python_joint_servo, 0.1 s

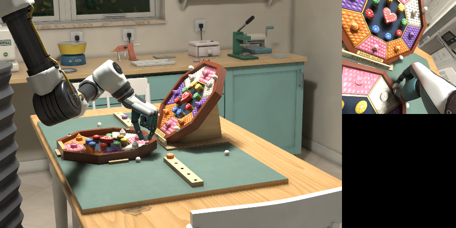R joints -4 21 96 -16 -88 83, 356 -453 852, -1 0 -100, 16 -99 0, 3, tips 15 34 124, 16 58 125, 6 45 63, -10 42 56, -22 41 51. Torso joints 446. Base. Camera -1301 -821 1331, 96 17 -24, 17 -99 -2
arm.servo_j([-0.061, 0.370, 1.676, -0.272, -1.533, 1.451])
arm.gripper.move(0.003)
arm.move_thumb(0.015, 0.034, 0.124)
arm.move_index(0.016, 0.058, 0.125)
arm.move_middle(0.006, 0.045, 0.063)
arm.move_ring(-0.010, 0.042, 0.056)
arm.move_little(-0.022, 0.041, 0.051)
torso.move(0.446)
base.move(0.000, 0.000, 0.000)

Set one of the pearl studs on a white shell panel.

arm.servo_j([-0.065, 0.365, 1.672, -0.277, -1.526, 1.454])
arm.gripper.move(0.000)
arm.move_thumb(0.017, 0.045, 0.121)
arm.move_index(0.018, 0.048, 0.122)
arm.move_ring(-0.011, 0.043, 0.056)
arm.move_little(-0.021, 0.042, 0.051)
